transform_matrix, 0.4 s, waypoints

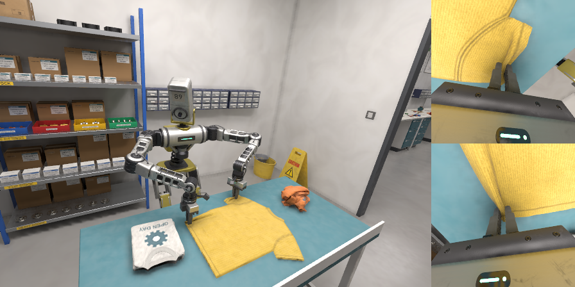R 495 -134 814, 0 0 -100, 100 0 0, 10. L 410 209 815, 0 -1 -100, -94 -34 0, 9. Base. Camera 1288 -494 1555, -80 49 -34, 49 87 8
right matrix: -0.004 1.000 0.003 0.495 1.000 0.004 -0.003 -0.134 -0.003 0.003 -1.000 0.814; gripper: 0.010
left matrix: 0.343 -0.939 0.004 0.410 -0.939 -0.343 -0.006 0.209 0.007 -0.002 -1.000 0.815; gripper: 0.009
base: 0.000 0.000 0.000

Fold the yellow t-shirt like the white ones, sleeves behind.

right matrix: 0.007 1.000 0.002 0.499 1.000 -0.007 0.002 -0.134 0.002 0.002 -1.000 0.811; gripper: 0.003
left matrix: 0.344 -0.939 0.006 0.413 -0.939 -0.344 -0.002 0.211 0.004 -0.006 -1.000 0.812; gripper: 0.003
